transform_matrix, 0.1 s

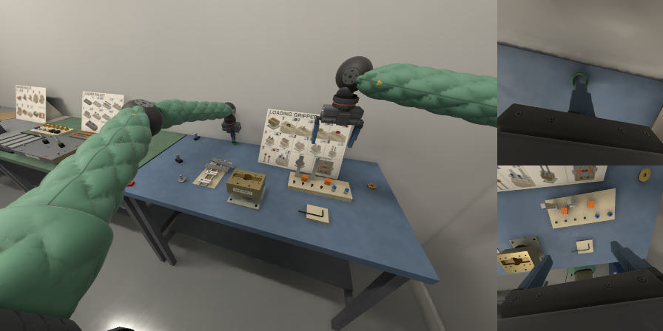R 725 -145 271, 0 0 -100, 0 -100 0, 110. L 1102 345 47, 25 -2 -97, -9 -100 0, 0. Base. Camera 151 20 545, 79 19 -58, 23 -97 0
right matrix: 1.000 0.000 -0.002 0.725 0.000 -1.000 -0.001 -0.145 -0.002 0.001 -1.000 0.271; gripper: 0.110
left matrix: 0.965 -0.088 0.248 1.102 -0.086 -0.996 -0.021 0.345 0.249 -0.001 -0.968 0.047; gripper: 0.000
base: 0.000 0.000 0.000

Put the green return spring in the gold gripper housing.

right matrix: 1.000 0.000 -0.001 0.726 0.000 -1.000 -0.001 -0.145 -0.001 0.001 -1.000 0.271
left matrix: 0.965 -0.088 0.248 1.106 -0.086 -0.996 -0.021 0.344 0.249 -0.001 -0.969 0.030
